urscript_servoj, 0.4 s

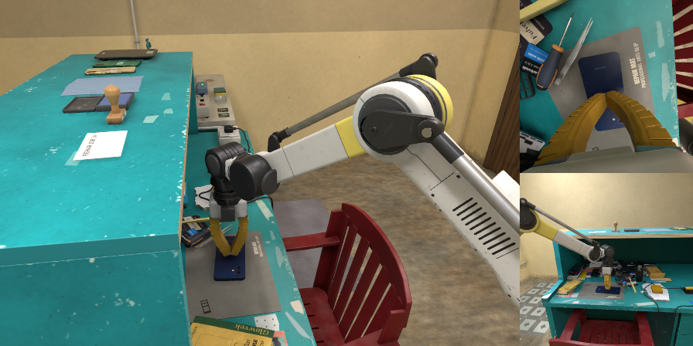R joints 55 57 124 0 90 -140, 431 -573 21, 0 0 -100, -100 9 0, 0. Torso joints 33. Camera 467 192 638, -13 -88 -46, -99 14 0
servoj([0.9593, 0.9919, 2.1669, -0.0018, 1.5707, -2.4426])
rq_move(255)
set_torso([0.033])

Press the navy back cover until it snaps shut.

servoj([0.9686, 0.8067, 2.1890, 0.0053, 1.4200, -2.4523])
rq_move(96)
